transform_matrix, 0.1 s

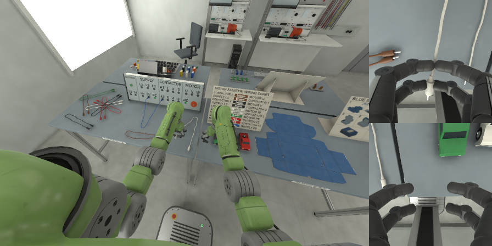R 548 -48 969, 0 0 -100, 2 -100 0, 46, tips 18 -31 131, 18 31 130, -18 31 131, -18 -31 131. L 572 191 923, 1 0 -100, -2 -100 0, 0, tips 18 13 129, 18 -2 128, -18 -12 132, -18 11 132. Base. Head 14 50. Camera 107 18 1645, 62 16 -77, 25 -97 0
right matrix: 1.000 0.018 0.000 0.548 0.018 -1.000 0.003 -0.048 0.000 -0.003 -1.000 0.969; gripper: 0.046; thumb: 0.018 -0.031 0.131; index: 0.018 0.031 0.130; middle: -0.018 0.031 0.131; ring: -0.018 -0.031 0.131
left matrix: 1.000 -0.023 0.006 0.572 -0.023 -1.000 0.000 0.191 0.006 0.000 -1.000 0.923; gripper: 0.000; thumb: 0.018 0.013 0.129; index: 0.018 -0.002 0.128; middle: -0.018 -0.012 0.132; ring: -0.018 0.011 0.132
base: 0.000 0.000 0.000
head: 0.252 0.875

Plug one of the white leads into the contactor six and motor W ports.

right matrix: 1.000 0.001 -0.002 0.539 0.001 -1.000 0.003 -0.005 -0.002 -0.003 -1.000 0.959; thumb: 0.018 -0.031 0.130; ring: -0.018 -0.031 0.130
left matrix: 1.000 0.003 0.004 0.603 0.003 -1.000 0.000 0.233 0.004 0.000 -1.000 0.950; thumb: 0.018 0.005 0.125; index: 0.018 0.009 0.121; middle: -0.018 0.008 0.121; ring: -0.018 -0.008 0.121
